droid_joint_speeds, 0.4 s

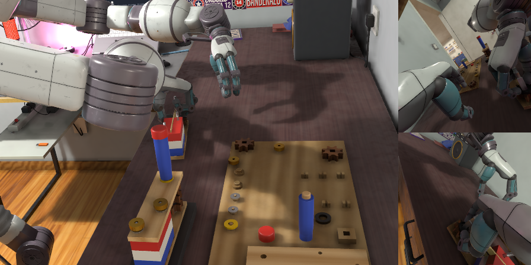R joints 102 17 -103 114 30 -73 84, 578 189 32, 5 2 -100, 89 45 5, 12, tips 24 35 133, 26 79 135, 9 55 84. L joints 73 54 -52 90 123 -57 -70, 725 207 99, 8 -42 -90, -15 89 -43, 60, tips 21 -18 153, 30 -98 154, 6 -99 154. Torso joints 453. Base. Camera 666 -1069 634, -2 89 -46, 100 -2 -10

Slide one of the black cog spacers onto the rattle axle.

[0.00, 0.00, 0.00, 0.00, 0.00, 0.00, 0.00, 0.90, 0.002, -0.004, 0.002, -0.001, 0.008, 0.003, 0.000, 0.000, 0.000, 0.00, 0.00, 0.00, 0.00, 0.00, 0.00, 0.00, 0.49, 0.000, 0.000, 0.000, 0.000, 0.000, 0.000, 0.000, 0.000, 0.000, 0.000, 0.000, 0.000, 0.000]
